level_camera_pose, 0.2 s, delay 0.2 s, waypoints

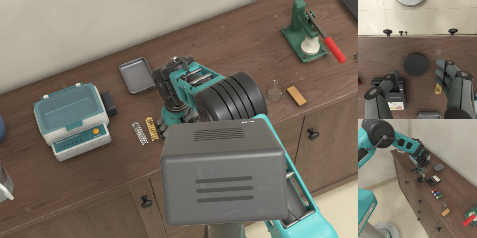R -95 1201 713, -1 100 -1, -91 -1 -42, 66, tips 0 -41 122, 19 40 123, 0 40 123, -19 40 123. Camera 1244, -7 85 53, 100 8 0
R476800428499600499409499458066t500500500i500500500m500500500r500500500

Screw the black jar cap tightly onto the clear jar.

R477803428499600499409499458067i500499500m500499500r500499500
